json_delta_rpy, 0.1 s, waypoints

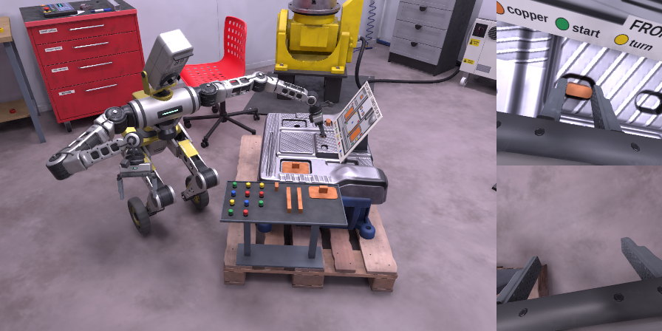R 388 -283 613, 39 -23 -89, -50 -87 0, 110. L 293 787 490, 24 28 -93, 76 -65 0, 33. Base. Camera 1522 -571 1505, -67 47 -57, 58 82 -1

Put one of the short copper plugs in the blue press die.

{"right": {"position": {"x": 0.0, "y": -0.1, "z": 0.0}, "rotation": {"roll": 0.1, "pitch": -0.1, "yaw": 0.0}}, "left": {"position": {"x": -0.3, "y": -0.5, "z": -13.0}, "grip": 0.00}}
